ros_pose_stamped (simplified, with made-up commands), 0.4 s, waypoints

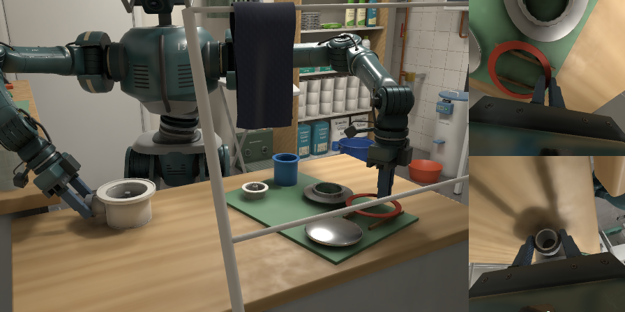R 516 -126 35, -2 59 -81, -100 -4 0, 50. L 504 520 43, 1 0 -100, -74 68 -1, 9. Base. Camera 1381 179 444, -94 1 -33, 2 100 -2
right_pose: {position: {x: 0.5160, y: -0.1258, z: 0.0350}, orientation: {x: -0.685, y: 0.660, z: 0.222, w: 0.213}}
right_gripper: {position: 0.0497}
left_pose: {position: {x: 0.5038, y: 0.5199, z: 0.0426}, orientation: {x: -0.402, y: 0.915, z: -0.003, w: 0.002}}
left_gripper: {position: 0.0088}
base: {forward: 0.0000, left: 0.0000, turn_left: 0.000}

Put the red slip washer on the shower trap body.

right_pose: {position: {x: 0.5158, y: -0.1256, z: 0.0354}, orientation: {x: -0.685, y: 0.660, z: 0.222, w: 0.214}}
right_gripper: {position: 0.0439}
left_pose: {position: {x: 0.5032, y: 0.4899, z: 0.1226}, orientation: {x: -0.402, y: 0.915, z: -0.002, w: 0.002}}
left_gripper: {position: 0.0060}
base: {forward: -0.0001, left: 0.0000, turn_left: 0.000}
